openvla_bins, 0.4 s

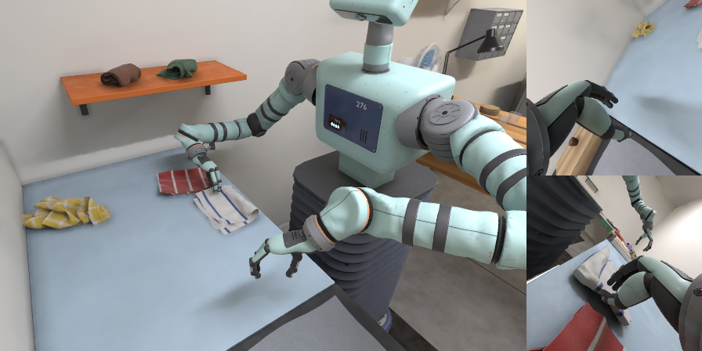R -156 42 1018, 18 96 23, 54 10 -84, 15, tips 13 25 104, 17 53 105, 3 53 105. L 20 184 611, -21 83 51, 98 13 18, 50, tips 12 -8 104, 18 -71 106, 3 -71 105. Base. Camera 1414, 3 -84 -53

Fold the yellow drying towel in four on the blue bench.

127 126 129 141 124 136 91 128 125 128 128 132 128 128 131 128 128 128 128 128 128 128 159 128 128 128 128 128 128 128 128 128 128 128 128
